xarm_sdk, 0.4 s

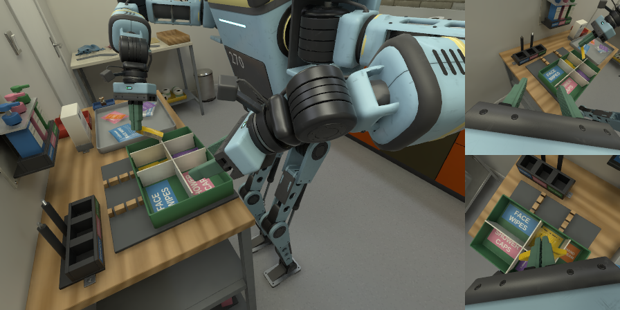R 456 -11 1014, 29 33 -90, 76 -65 0, 2. L 359 364 1096, 56 -61 -57, -73 -68 2, 60. Base. Camera 440 701 1352, -29 -75 -59, -90 42 -9
right.set_servo_cartesian([456.2, -10.8, 1014.0, 179.8, -25.8, 49.4])
right.set_gripper_position(14)
left.set_servo_cartesian([358.5, 364.1, 1096.1, 178.4, -55.3, -45.5])
left.set_gripper_position(464)
base.move(0.0, 0.0, 0.0)

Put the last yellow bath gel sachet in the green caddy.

right.set_servo_cartesian([461.4, -13.7, 945.8, 179.8, -25.7, 52.7])
right.set_gripper_position(5)
left.set_servo_cartesian([359.0, 363.6, 1096.0, 178.4, -55.2, -45.5])
base.move(-0.1, -0.1, 0.0)
